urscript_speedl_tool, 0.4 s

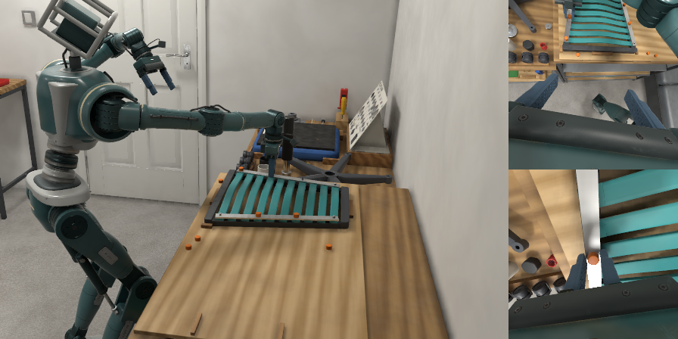R 88 782 1866, -1 100 0, -15 0 -99, 23. L -316 481 1895, 53 80 -29, -40 -7 -92, 110. Base. Camera 1641, 1 38 92, 100 -3 0

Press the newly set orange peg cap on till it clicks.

speedl(in_tool([-0.001, 0.000, -0.031, 0.00, 0.00, 0.00]), a=5) # right
rq_move(202) # right
speedl(in_tool([0.000, 0.000, 0.000, 0.00, 0.00, 0.00]), a=5) # left
rq_move(0) # left
set_base([0.000, 0.000, 0.000])
